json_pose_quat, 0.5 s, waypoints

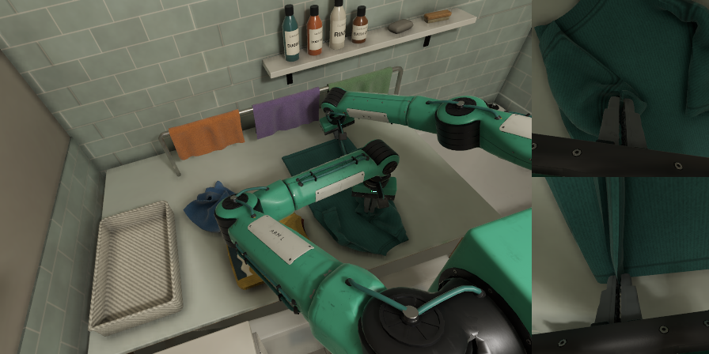R 831 -37 37, 26 -21 -94, 6 98 -20, 3. L 484 28 51, -1 0 -100, 50 87 -1, 4. Base. Camera 32 381 820, 66 -10 -74, -28 -95 -13
{"right": {"position": [0.831, -0.037, 0.037], "rotation": [0.136, 0.015, 0.985, -0.106], "gripper": 0.003}, "left": {"position": [0.484, 0.028, 0.051], "rotation": [0.002, -0.259, -0.966, 0.003], "gripper": 0.004}, "base": [0.000, 0.000, 0.000]}

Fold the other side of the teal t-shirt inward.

{"right": {"position": [0.832, -0.036, 0.037], "rotation": [0.137, 0.015, 0.985, -0.106]}, "left": {"position": [0.473, 0.025, 0.054], "rotation": [0.003, -0.255, -0.967, 0.004], "gripper": 0.006}}
